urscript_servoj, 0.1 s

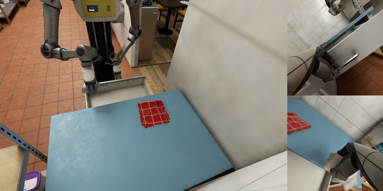R joints 12 24 -43 118 -5 -87 56, 524 -147 973, 0 0 -100, 100 -9 0, 11, tips 16 37 134, 25 63 135, 6 64 135, -12 62 132. L joints -20 19 -62 77 -93 -51 119, 256 60 744, 42 -2 -91, -90 6 -43, 3, tips 17 -44 133, 25 -63 135, 7 -63 135, -12 -64 131. Torso joints 930. Base. Camera 1196 -134 1642, -59 31 -75, 36 93 10
servoj([0.2074, 0.4148, -0.7530, 2.0593, -0.0833, -1.5260, 0.9748]) # right
rq_move(228) # right
set_thumb([0.016, 0.037, 0.134]) # right
set_index([0.025, 0.063, 0.135]) # right
set_middle([0.006, 0.064, 0.135]) # right
set_ring([-0.012, 0.062, 0.132]) # right
servoj([-0.3444, 0.3392, -1.0841, 1.3432, -1.6305, -0.8856, 2.0779]) # left
rq_move(247) # left
set_thumb([0.017, -0.044, 0.133]) # left
set_index([0.025, -0.063, 0.135]) # left
set_middle([0.007, -0.063, 0.135]) # left
set_ring([-0.012, -0.064, 0.131]) # left
set_torso([0.930])
set_base([0.000, 0.000, 0.0000])

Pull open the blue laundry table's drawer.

servoj([0.2073, 0.4148, -0.7526, 2.0580, -0.0836, -1.5254, 0.9754]) # right
rq_move(255) # right
set_thumb([0.017, 0.052, 0.129]) # right
set_index([0.023, 0.055, 0.132]) # right
set_middle([0.006, 0.060, 0.133]) # right
set_ring([-0.011, 0.060, 0.132]) # right
servoj([-0.3589, 0.3427, -1.0947, 1.3472, -1.6441, -0.8960, 2.0874]) # left
rq_move(255) # left
set_thumb([0.021, -0.074, 0.118]) # left
set_index([0.022, -0.045, 0.127]) # left
set_middle([0.006, -0.052, 0.130]) # left
set_ring([-0.012, -0.060, 0.130]) # left
set_base([0.000, 0.000, -0.0001])
